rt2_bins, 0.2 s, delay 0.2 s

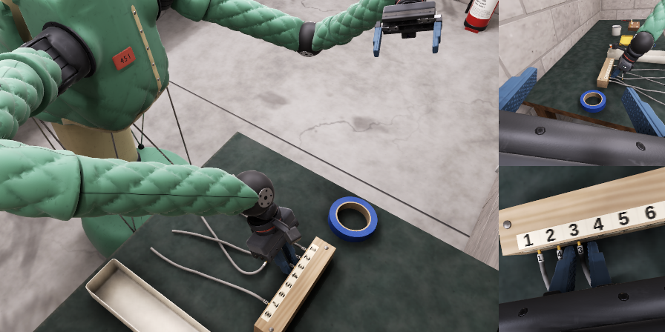R 778 -325 25, 49 -7 -87, -15 -99 0, 17. L 833 121 318, 21 -96 -18, -94 -15 -31, 110. Camera 881 -739 875, -28 57 -78, 89 45 1

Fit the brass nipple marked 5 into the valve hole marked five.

0 125 128 138 127 127 131 216 128 128 128 128 128 128 0
